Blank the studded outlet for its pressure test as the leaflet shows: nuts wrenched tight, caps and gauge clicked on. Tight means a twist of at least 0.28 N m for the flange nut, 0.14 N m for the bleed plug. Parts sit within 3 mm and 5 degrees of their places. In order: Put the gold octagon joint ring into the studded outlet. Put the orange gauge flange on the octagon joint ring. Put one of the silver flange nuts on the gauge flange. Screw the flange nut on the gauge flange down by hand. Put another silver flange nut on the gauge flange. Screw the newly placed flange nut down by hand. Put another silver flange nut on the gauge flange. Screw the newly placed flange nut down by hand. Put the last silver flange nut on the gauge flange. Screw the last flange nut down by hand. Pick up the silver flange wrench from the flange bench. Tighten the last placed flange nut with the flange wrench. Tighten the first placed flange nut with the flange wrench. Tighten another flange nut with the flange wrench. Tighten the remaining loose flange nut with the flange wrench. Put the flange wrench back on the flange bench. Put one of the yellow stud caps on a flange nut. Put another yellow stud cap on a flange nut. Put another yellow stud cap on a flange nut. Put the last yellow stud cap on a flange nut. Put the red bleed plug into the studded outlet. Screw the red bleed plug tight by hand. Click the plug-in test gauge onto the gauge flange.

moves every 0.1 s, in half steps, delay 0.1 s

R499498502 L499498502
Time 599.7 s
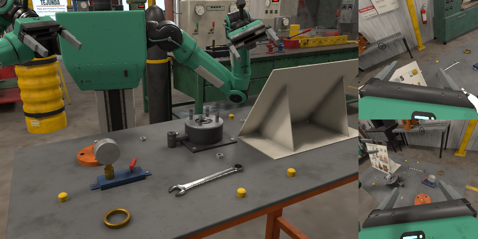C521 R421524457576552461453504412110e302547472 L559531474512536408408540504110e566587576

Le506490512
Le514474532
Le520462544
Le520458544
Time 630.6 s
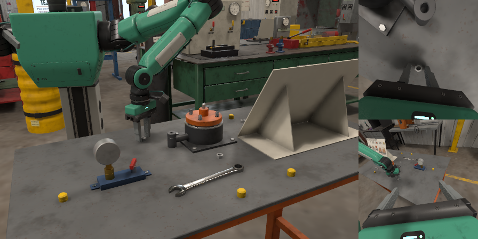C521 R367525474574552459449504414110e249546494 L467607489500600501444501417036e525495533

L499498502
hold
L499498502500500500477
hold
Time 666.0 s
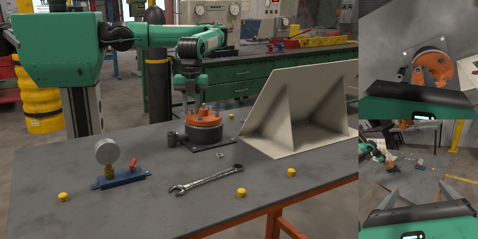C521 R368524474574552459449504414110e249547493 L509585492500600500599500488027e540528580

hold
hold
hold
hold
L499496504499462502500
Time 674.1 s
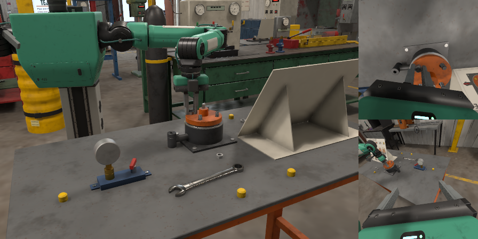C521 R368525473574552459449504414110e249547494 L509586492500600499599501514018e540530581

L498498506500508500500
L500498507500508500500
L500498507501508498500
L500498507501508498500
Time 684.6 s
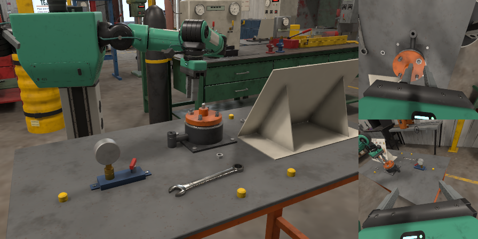C521 R368524474574552459449504414110e249547494 L510571491493600496460501592029e539538580

L522442488474426535500e481578518
L526436483469422532500
L529436481464420529500
L535434480458420523500
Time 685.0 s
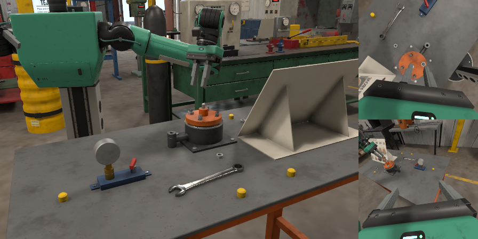C521 R368524474574552459449504414110e249547494 L516559488478592468418501557029e535555584

L537436481458424515500
L534440485460430509500
L527452489469446503500
L519466493477462502500
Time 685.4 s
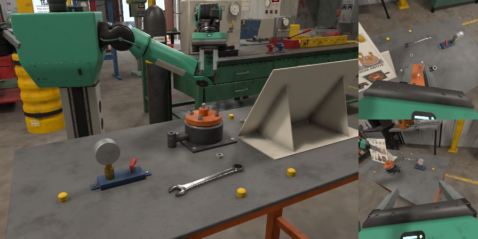C521 R368524474574552459449504414110e249547494 L523547484496576435400500506029e529570585

L509480497487478498500
L503492499
hold
hold
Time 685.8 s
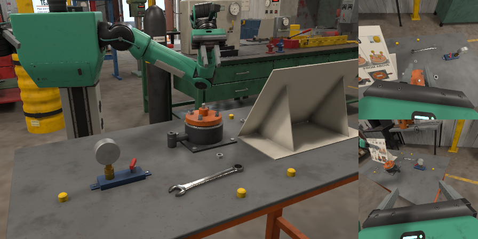C521 R368524474574552459449504414110e249547494 L526543482506570429400500492029e527572584

hold
hold
L497498501
L496498499
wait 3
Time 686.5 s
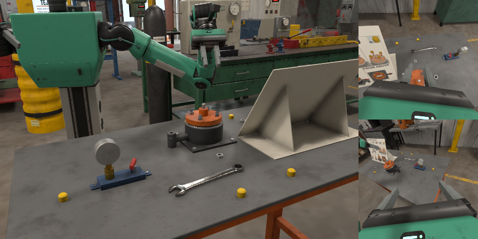C521 R368524474574552459449504414110e249547494 L525544482506570429400500492029e527572584

Le498504492
Le491522474
L499498502e481536456
Le478540447
Le475538444
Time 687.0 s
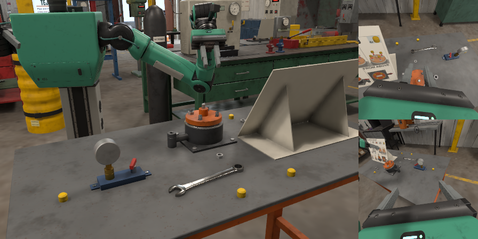C521 R368524474574552458449504414110e249547493 L525543482506570429400500493029e525577579

Le473536443
L498498503e471534439
Le474528446
hold
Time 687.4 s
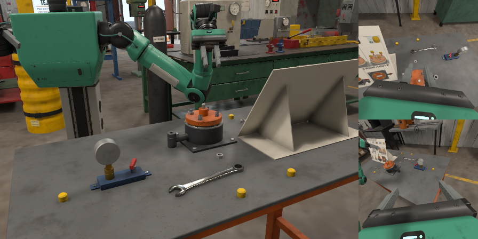C521 R368525474574552459449504414110e249547494 L525543482506570429400500493029e519585567

hold
hold
L502508497504482501500e515484520
L506520487509464504500e536458546
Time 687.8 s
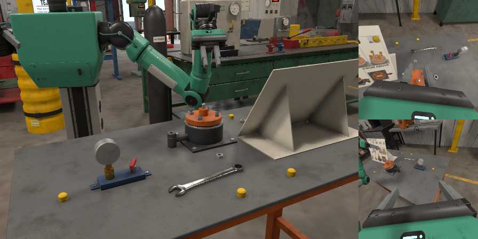C521 R368524474574552459449504414110e249547493 L525543482506570429400501493029e518587564

L509532482516446506500e557422562
L512540479519432508500e571382555
L509542480518432509500e569364534
L506538480514438512500e553372507
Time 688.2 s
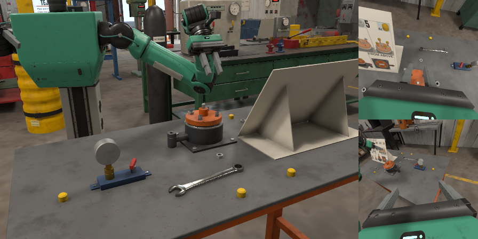C521 R368524474574552459449504414110e249547494 L527549479524577440407500463029e528571575

L504534483511442512507e539378485
L506532487509446511500e523418470
L507528493508450510500e499494444
L504526491507452512500
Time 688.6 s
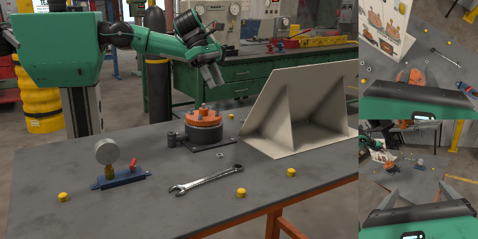C521 R368524473574552458449504414110e249547494 L529558474540585464434500425036e537547573

L501532484506448516500e483536426
L500542478507432519500e487506426
L500548476506420523500e493480432
L499550473502414526500e494472441
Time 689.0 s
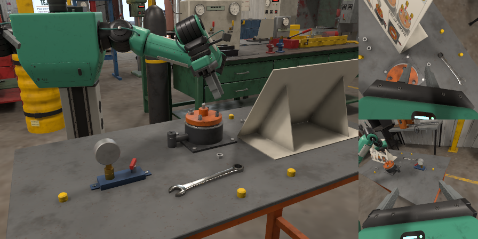C521 R368524474574552459449504414110e249547493 L530567471540591489475500403036e534552558

L497550472498414525500e491484448
L494550469493414524500e492486458
L493550467490414522500e494484469
L497550464485414519500e492500476
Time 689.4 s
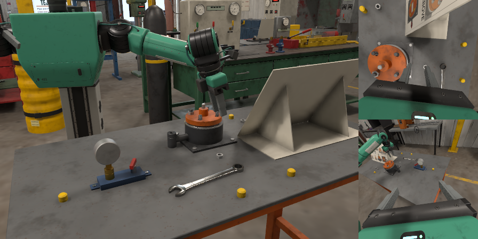C521 R368525474574552459449504414110e249547493 L530578464522597510538501407036e533548548

L498548463483414518500e489518481
L497546464482420517500e489528488
L498536467482432512500
L500526478487450505500
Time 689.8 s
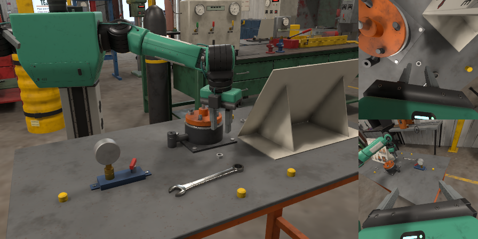C521 R368524474574552459449504414110e249547493 L530589455503600507585501447036e531550544

L500514486492470502500
L499506494494486501500
hold
hold
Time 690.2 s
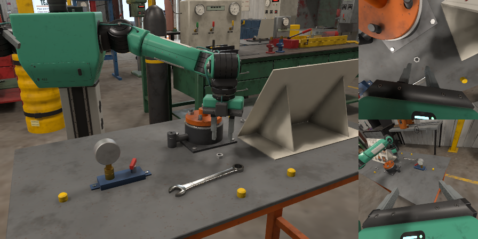C521 R368524474574552459449504414110e249547493 L530593452499600501596501471036e530552544

hold
L495514504
L493532507499502497500
L493542507
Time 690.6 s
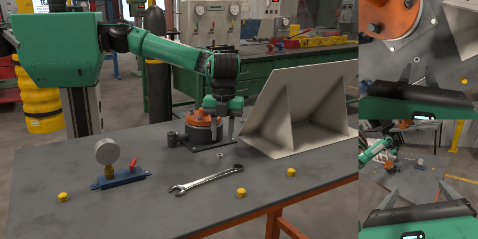C521 R368524474574552459449504414110e249547493 L530594452499600500596501471036e530553544

L494542506
L494536506
L495526504
L498522503
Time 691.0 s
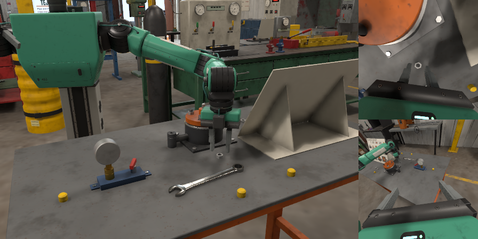C521 R368524474574552459449504414110e249547493 L529603453500600500595500470036e530555546

L499518502
L499510502
hold
hold
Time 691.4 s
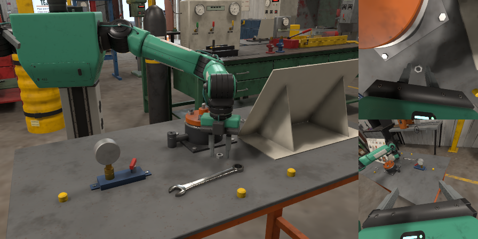C521 R368524474574552459449504414110e249547493 L529608453500600500595500470036e530556546

hold
hold
L499498502500500500477
hold
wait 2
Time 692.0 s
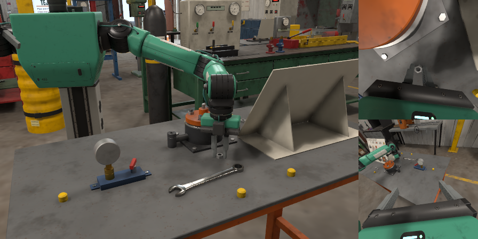C521 R368524474574552459449504414110e249547493 L529608453500600500595500470018e530556546

L496494502
L496476502
L498456503
L496440507500502500500
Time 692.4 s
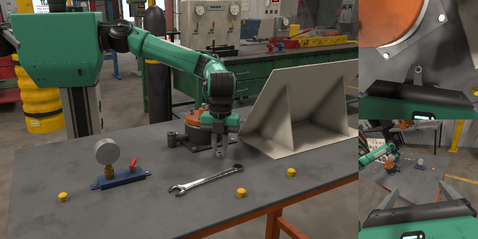C521 R368524474574552459449504414110e249547493 L528605453500600500595500470018e530556546

L491426513500504500500
L488408521500504500500
L485394529500506500500
L475396544500516500500
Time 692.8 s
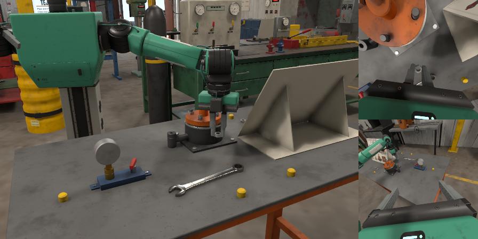C521 R368524474574552459449504414110e249547493 L527588456500600500595500468018e532551548

L466410561500526500500
L459446576500532500500
L458480580502534501500
L464498568502526501500
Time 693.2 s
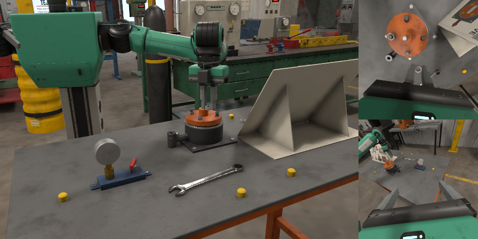C521 R368524474574552459449504414110e249547493 L520573469501600499587499450018e536543556

L474500545502514501500
L484500523502506501500
hold
hold
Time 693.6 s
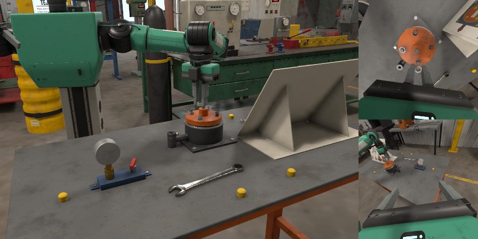C521 R368524474574552459449504414110e249547493 L516573477500600500581500442018e538538566

hold
hold
hold
L499514502
L500530500
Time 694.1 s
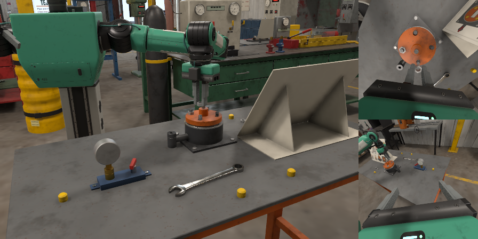C521 R368524474574552459449504414110e249547493 L516574477500600500581500442018e538538566

L500532500
L499526502
L498520503
L498514503
